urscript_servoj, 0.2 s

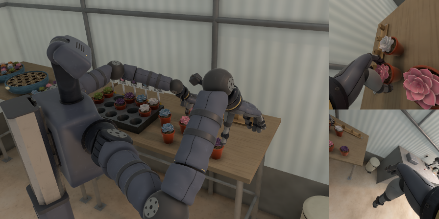R joints 62 100 -19 113 101 -92 20, 364 -451 389, 0 0 -100, 100 0 0, 96, tips 15 -12 123, 21 106 124, 4 106 125, -13 107 122, -28 104 102. L joints 92 24 -111 70 65 -43 30, 716 133 64, 13 24 -96, -88 47 0, 66, tips 15 -5 124, 23 -86 125, 7 -87 126, -10 -41 66, -21 -39 60. Torso joints 649. Base. Camera -200 -906 875, 50 72 -49, 80 -59 -6
servoj([1.0897, 1.7518, -0.3316, 1.9773, 1.7677, -1.6140, 0.3422]) # right
rq_move(0) # right
set_thumb([0.015, -0.012, 0.123]) # right
set_index([0.021, 0.106, 0.124]) # right
set_middle([0.004, 0.106, 0.125]) # right
set_ring([-0.013, 0.107, 0.122]) # right
set_little([-0.028, 0.104, 0.102]) # right
servoj([1.5980, 0.4118, -1.9352, 1.2149, 1.1341, -0.7462, 0.5215]) # left
rq_move(79) # left
set_thumb([0.015, -0.005, 0.124]) # left
set_index([0.023, -0.086, 0.125]) # left
set_middle([0.007, -0.087, 0.126]) # left
set_ring([-0.010, -0.041, 0.066]) # left
set_little([-0.021, -0.039, 0.060]) # left
set_torso([0.649])
set_base([0.000, 0.000, 0.0000])

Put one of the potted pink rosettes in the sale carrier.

servoj([1.0895, 1.7514, -0.3308, 1.9776, 1.7676, -1.6147, 0.3427]) # right
servoj([1.5958, 0.4113, -1.9350, 1.2135, 1.1325, -0.7448, 0.5222]) # left
rq_move(80) # left
set_thumb([0.015, -0.006, 0.124]) # left
set_index([0.023, -0.087, 0.125]) # left
set_middle([0.006, -0.088, 0.125]) # left
set_little([-0.021, -0.039, 0.059]) # left
set_base([0.000, 0.000, 0.0002])
